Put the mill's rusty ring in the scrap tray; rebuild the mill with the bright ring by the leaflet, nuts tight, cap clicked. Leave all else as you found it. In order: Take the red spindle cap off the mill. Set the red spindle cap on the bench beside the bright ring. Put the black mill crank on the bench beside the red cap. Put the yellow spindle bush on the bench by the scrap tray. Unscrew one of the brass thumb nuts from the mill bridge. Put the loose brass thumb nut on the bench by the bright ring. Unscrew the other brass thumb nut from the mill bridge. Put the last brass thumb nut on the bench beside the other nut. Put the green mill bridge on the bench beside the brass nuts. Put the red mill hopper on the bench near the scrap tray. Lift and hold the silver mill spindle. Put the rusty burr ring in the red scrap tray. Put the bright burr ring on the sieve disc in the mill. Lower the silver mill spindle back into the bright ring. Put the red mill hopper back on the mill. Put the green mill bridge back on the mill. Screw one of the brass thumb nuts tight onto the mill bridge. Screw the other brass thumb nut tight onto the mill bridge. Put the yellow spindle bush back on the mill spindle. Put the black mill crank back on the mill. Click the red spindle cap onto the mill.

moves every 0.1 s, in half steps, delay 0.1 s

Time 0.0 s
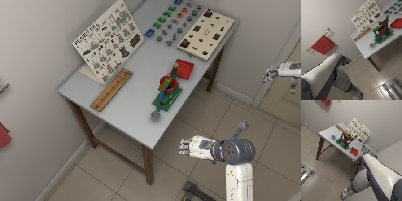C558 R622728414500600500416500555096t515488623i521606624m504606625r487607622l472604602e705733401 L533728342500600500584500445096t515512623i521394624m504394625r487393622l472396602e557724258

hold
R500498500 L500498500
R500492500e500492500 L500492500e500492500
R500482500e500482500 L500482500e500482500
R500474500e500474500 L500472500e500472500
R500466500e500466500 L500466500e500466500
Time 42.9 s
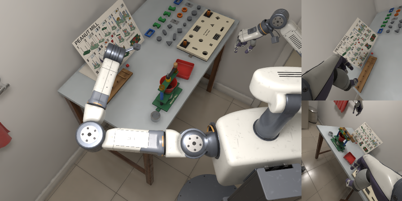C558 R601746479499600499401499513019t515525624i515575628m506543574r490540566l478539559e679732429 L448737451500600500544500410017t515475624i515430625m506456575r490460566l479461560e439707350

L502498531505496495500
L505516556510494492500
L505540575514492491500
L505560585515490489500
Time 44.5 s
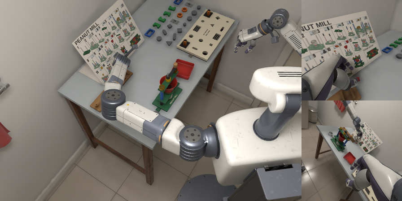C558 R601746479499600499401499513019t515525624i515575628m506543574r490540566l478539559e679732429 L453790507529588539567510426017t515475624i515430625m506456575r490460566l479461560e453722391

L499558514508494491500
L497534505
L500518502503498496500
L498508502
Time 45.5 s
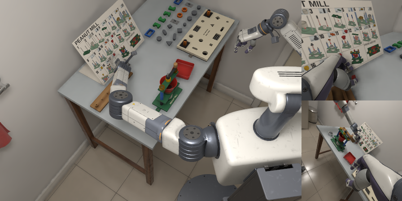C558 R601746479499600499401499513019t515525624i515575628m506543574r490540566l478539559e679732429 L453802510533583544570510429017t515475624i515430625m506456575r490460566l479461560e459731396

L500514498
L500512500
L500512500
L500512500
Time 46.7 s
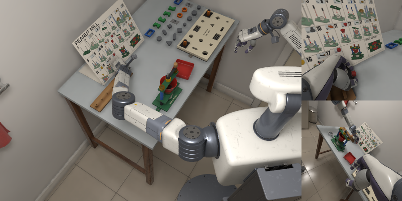C558 R601746479499600499401499513019t515525624i515575628m506543574r490540566l478539559e679732429 L453809510533583544570510429017t515475624i515430625m506456575r490460566l479461560e461735397

Lt499500500
hold
hold
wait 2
Lt500499500
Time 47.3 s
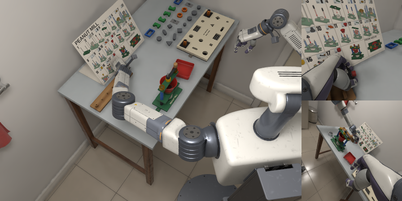C558 R601746479499600499401499513019t515525624i515575628m506543574r490540566l478539559e679732429 L453808510533583544570510429016t515475624i515430625m506456575r490460566l479461560e461735397

L500502500498500498500t500498500i500501500
L498502500495500495500t500493499i500506499m500500498r500500499l500500499
L496502501495502493500t501488497i501511497m500500497r500500497l500500497
L495502503495502493500t501487497i502512497m500500497
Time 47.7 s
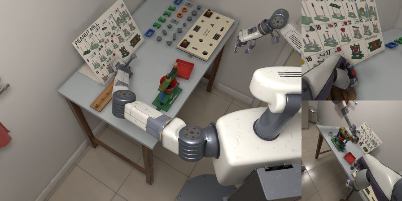C558 R601746479499600499401499513019t515525624i515575628m506543574r490540566l478539559e679732429 L453809510535583542570507429010t515470624i516434625m506456573r490460565l479461559e461734399

L495502503495502493500t501490498i501509498m500500497r500500497l501500497
L498502502495502493500m500500497r500500497
Li501509498m500500497l501499498
Lt500493498i501507498m500500497r500500497l500500498
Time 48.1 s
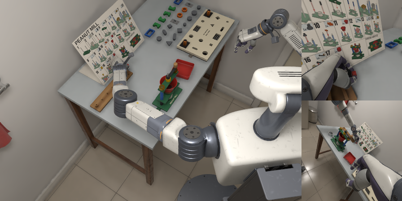C558 R601746479499600499401499513019t515525624i515575628m506543574r490540566l478539559e679732429 L452809510540583540569501428004t516466623i516437624m507456569r491460561l479460555e463735400

Lt500496499i500505499m500500497l500500498
Lt500492498i501509498m500500497r499499497l500500498
Lt500490497i501511497m500500497l500499498
Lt500489497i501512497
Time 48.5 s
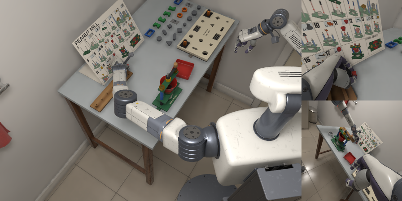C558 R601746479499600499401499513019t515525624i515575628m506543574r490540566l478539559e679732429 L452809510540583540569501428004t516466624i516438625m507456565r490460558l479460553e463735400

L500502500498500500500m500499498r500499499l500499499
Ll500499499
Li502512496r500499499
hold
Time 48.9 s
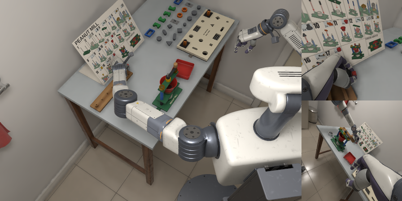C558 R601746479499600499401499513019t515525624i515575628m506543574r490540566l478539559e679732429 L452809510540583539569501428004t516466624i515438625m507455563r490459557l478458551e463735400

hold
L500504498t500494498i501506498
Lt500499500i500499500
Lt500502500i500498500
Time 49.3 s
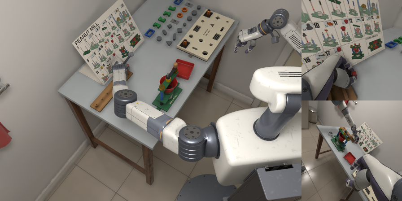C558 R601746479499600499401499513019t515525624i515575628m506543574r490540566l478539559e679732429 L452809510540583539569501428005t515466624i516437625m507455563r490458556l478458551e463735400

L500504500
L500504500
L500504502
L500504500
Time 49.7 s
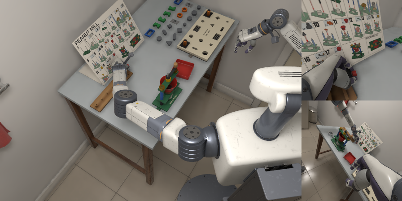C558 R601746479499600499401499513019t515525624i515575628m506543574r490540566l478539559e679732429 L452809510540583539569501428008t516468624i516435625m507455563r490458556l478458551e463736400

hold
hold
Lt499500500
Lt499497501i500498501m500501511r500501510l501503508
hold
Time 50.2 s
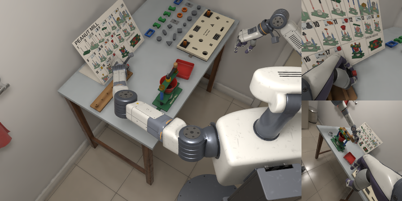C558 R601746479499600499401499513019t515525624i515575628m506543574r490540566l478539559e679732429 L452809510540583539569501428008t516468624i516435625m507455563r490459557l478459551e463736400

Lt499497500
Lt499495500r500500502l500500502
hold
Lt499498499i500504499
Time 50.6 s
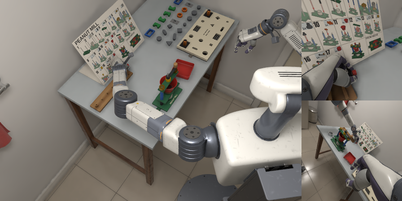C558 R601746479499600499401499513019t515525624i515575628m506543574r490540566l478539559e679732429 L452809510540583539569501428005t517465625i516433626m507456574r490460566l479461559e463736400

Lt499494498i501509498m500500499r500500499l500500499
Lt499490496i501514496m500500497r500500497l501500497
Lt499487495
Li502512496m500500497r500500497l501499497
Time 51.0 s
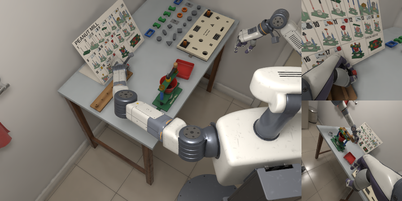C558 R601746479499600499401499513019t515525624i515575628m506543574r490540566l478539559e679732429 L452809510540583539569501428004t517465624i515436625m507456572r490460564l479461557e463736400

Li502512497m500500497r500500497
Lm500500497r500500497l500500498
Lm500500497r500500497l500500498
hold
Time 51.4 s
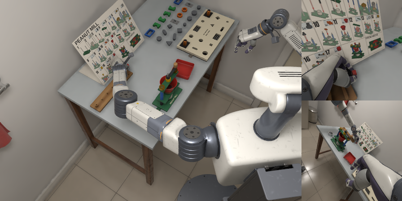C558 R601746479499600499401499513019t515525624i515575628m506543574r490540566l478539559e679732429 L452809510540583539569501428003t516464624i515436625m507456568r490460561l479461555e463736400

Lm500500497r500499497l500499498
hold
L502496500m500500497l500499498
L502488498m500499498r499499499
L502482498t501489497i502511497l500499499
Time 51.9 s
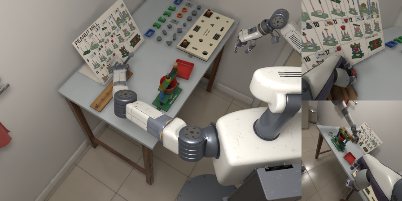C558 R601746479499600499401499513019t515525624i515575628m506543574r490540566l478539559e679732429 L453809510540583539569501428003t515464624i515435625m507456564r490459557l479459552e463735400

L505480497t501494498i501507498r500499499
L505480497t501495499i500506499m500500501r500499500l500500501
L503484496m500501502r500500501
L502492498
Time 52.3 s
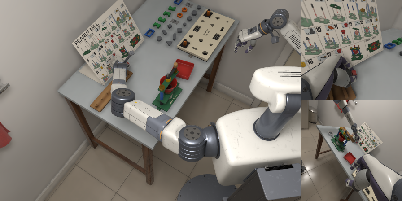C558 R601746479499600499401499513019t515525624i515575628m506543574r490540566l478539559e679732429 L453805509540583539569501428005t515465624i515435626m507455564r490458557l478459552e461731399

Li501506498r500500501l501500501
hold
hold
hold
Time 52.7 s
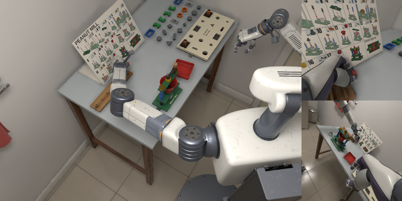C558 R601746479499600499401499513019t515525624i515575628m506543574r490540566l478539559e679732429 L453804509540583539569501428004t515465624i515435625m507456565r490458558l479459553e460730398

L502484492505506507500
L506472483509510514500
L509470469512514519500
L512480462510516519500
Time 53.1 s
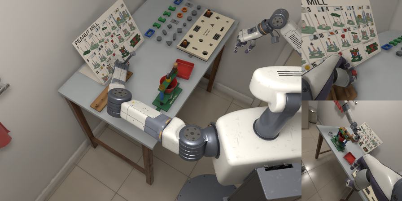C558 R601746479499600499401499513019t515525624i515575628m506543574r490540566l478539559e679732429 L454801507536584541565508425004t515465624i515435625m507456565r490458558l479459553e457727396

L509482459512516519500t501493498m499500501
L511484455514516521500i501505499
L513484450514518523500i501506499
L513486448511518525500
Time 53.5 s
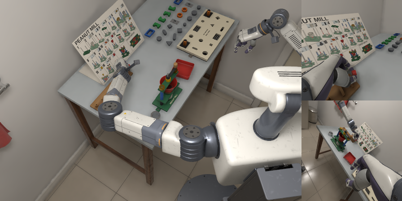C558 R601746479499600499401499513019t515525624i515575628m506543574r490540566l478539559e679732429 L456797498529585544554524419004t516465624i515435625m506456566r490458558l479459553e450730383

L511490447511518525500t501492498i501508498m500500499
L513494448511518525500t501491497i501509497r500500499l500500499
L513494448511520525500t501493498i501508498m500499498
L513494450511518525500t501494499i501506499m500499500
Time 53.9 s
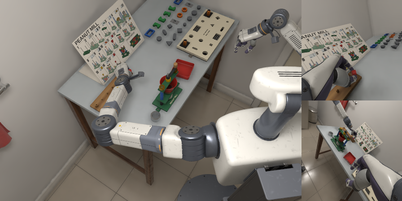C558 R601746479499600499401499513019t515525624i515575628m506543574r490540566l478539559e679732429 L458795487519586548538539416004t516464624i515435625m506456565r490458558l479459552e445734369

L513496448509518524500t501494498m500500501l500500501
L513498448509518524500r500500501
L513498448509518524500i500506498
L513498448507518526500i500507498e492490451
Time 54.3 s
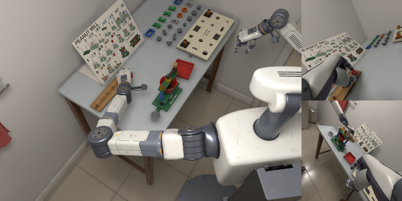C558 R601746479499600499401499513019t515525624i515575628m506543574r490540566l478539559e679732429 L461794476510585552518550415004t516464624i516435626m506456565r490458558l478459553e443735357

L513498448507518526500t500495499e492482460
L513500448507518526500i501506499m500500501
L513502446507518526500
L513500448504518527500
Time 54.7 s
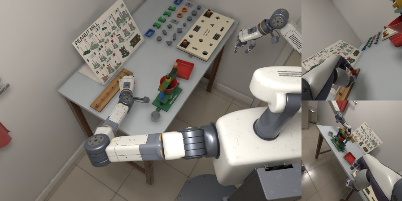C558 R601746479499600499401499513019t515525624i515575628m506543574r490540566l478539559e679732429 L463793465501583556498556417004t516465624i515435625m506456566r490458558l478459553e442733348

L513500448504518527500
L513502448504518527500
L515504448504518527500
L515502448504516527500
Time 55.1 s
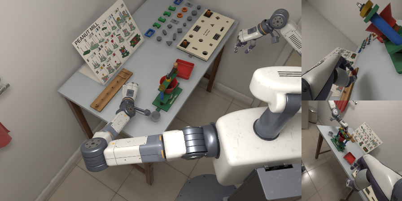C558 R601746479499600499401499513019t515525624i515575628m506543574r490540566l478539559e679732429 L466794454492580559476556421004t516465624i515435626m506456566r490458558l478459553e440726341

L515502448503516527500
L513504448503516527500
L513506448501516527500
L513506448500516529500
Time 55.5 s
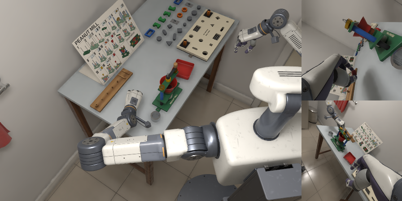C558 R601746479499600499401499513019t515525624i515575628m506543574r490540566l478539559e679732429 L468794444483576563457551426004t516465624i515435626m506456566r490458558l478459553e439717339

L513506448500516529500
L513506448500514529500
L513506448500514529500
L513508448498514528500
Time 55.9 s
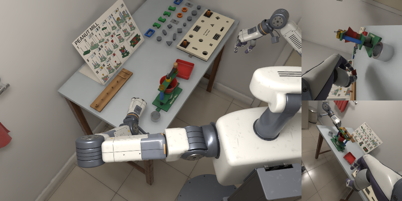C558 R601746479499600499401499513019t515525624i515575628m506543574r490540566l478539559e679732429 L471795433474572565439540432004t516465624i515435626m506456566r490458558l478459553e439709338

L513510448498514528500
L513512448498514528500
L513512450498514530500
L513512450498514530500
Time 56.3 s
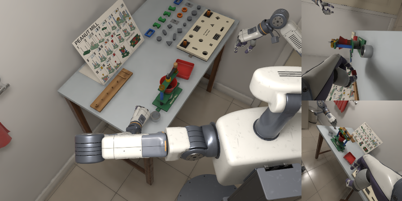C558 R601746479499600499401499513019t515525624i515575628m506543574r490540566l478539559e679732429 L473797422467566567426526438004t516465624i515435626m506456566r490458558l478459553e440703338

L513516450496512530500
L512518451496512528500
L511526459497510526500
L506534471496508520500
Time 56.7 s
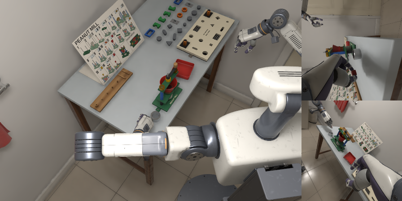C558 R601746479499600499401499513019t515525624i515575628m506543574r490540566l478539559e679732429 L475800411460560569417507445004t516465624i515435626m506456566r490458558l478459553e440701339

L503536486498504512500
L501534494499502506500
L500526498
hold
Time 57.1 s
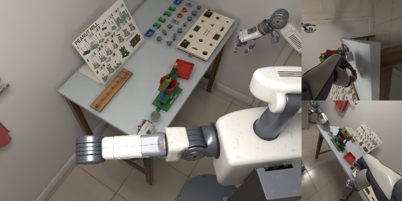C558 R601746479499600499401499513019t515525624i515575628m506543574r490540566l478539559e679732429 L476807409457557570415500447004t516465624i515435626m506456566r490458558l478459553e439707338

L500504500
hold
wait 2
L500502500
L500504500
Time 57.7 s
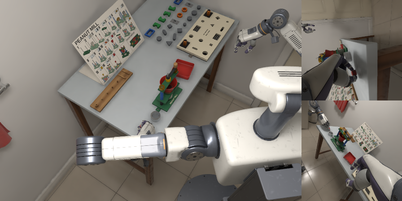C558 R601746479499600499401499513019t515525624i515575628m506543574r490540566l478539559e679732429 L476808409457557570415500447004t516465624i515435626m506456566r490458558l478459553e439709338

L500508500
L500508500
L500508500
L500508500
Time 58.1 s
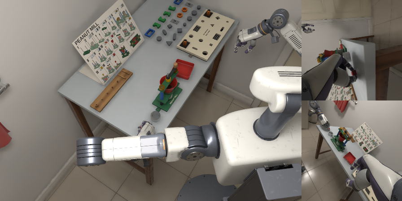C558 R601746479499600499401499513019t515525624i515575628m506543574r490540566l478539559e679732429 L476809409457557570415500447004t516465624i515435626m506456566r490458558l478459553e439710338

L500508500
L500500500t501493498i501507498
Lt502492498i501508498m500500499
Lr500500499l501500499
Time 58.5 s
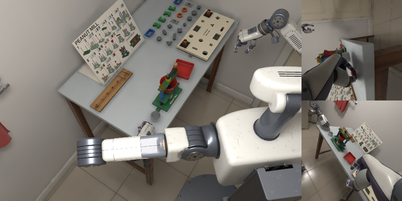C558 R601746479499600499401499513019t515525624i515575628m506543574r490540566l478539559e679732429 L476810409457557570415500447004t515465624i515435625m506456566r490458558l478459553e439711338

Lm500499499
Lm500499499r500499499l500500499
hold
Lt501493498
L500500500t500497499i500503499
L500498500t500501500i500499500r500501500
Lt500503500i500497500
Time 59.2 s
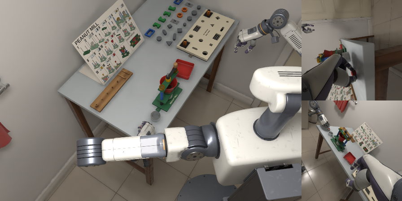C558 R601746479499600499401499513019t515525624i515575628m506543574r490540566l478539559e679732429 L476810409457557570415500447005t516465625i515435625m506455564r490457557l478459552e439711338

Lt500504500i500496500
Lt500510500i500494500m500500502r500500502l500500501
L500498500i500498500m500501507r500500504l500500503
L500488500i500501500m500502508r500501503l500501503
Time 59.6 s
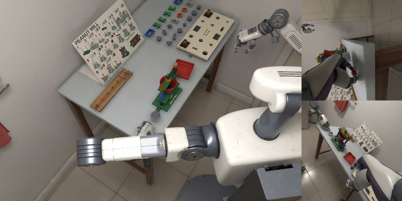C558 R601746479499600499401499513019t515525624i515575628m506543574r490540566l478539559e679732429 L476809409457557570415500447013t515470625i515430625m506455565r490458558l478459552e439710338

L500474500t500502500m500502505r500500502l501503504
L500464500500498498500m500500502r500500502l501502503
L500460502499496494500m500499502l501501503
L500470502499496494500r500500502
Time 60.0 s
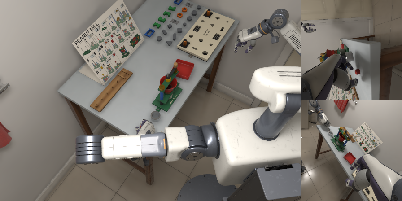C558 R601746479499600499401499513019t515525624i515575628m506543574r490540566l478539559e679732429 L476805409457558569415501447017t515476625i515430625m506457572r490458562l479461557e440705338

L500486502r500500502l500500502e502490488
Lm500500501e501504478
L500498500r500500502
Lr500501501e502506482
